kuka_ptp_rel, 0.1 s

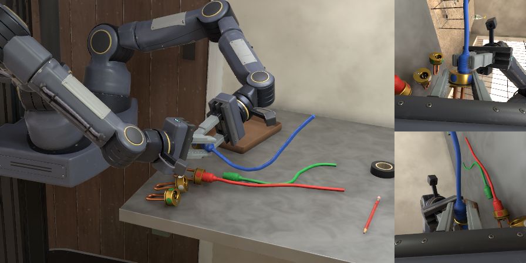R joints 74 35 47 107 46 51 -35, 478 -277 950, 55 80 -25, -20 -17 -97, 20. L joints -10 74 37 62 19 57 -11, 457 -256 944, -42 -84 -35, -21 -29 93, 37. Torso joints 458. Camera 780 -1534 1527, -23 89 -39, 96 27 4

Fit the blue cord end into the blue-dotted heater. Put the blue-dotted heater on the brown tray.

R: PTP_REL {A1 -0.74, A2 0.26, A3 -0.81, A4 -0.41, A5 -0.05, A6 0.66, A7 2.46}
R: GRIP(0.1)
L: GRIP(0.4)
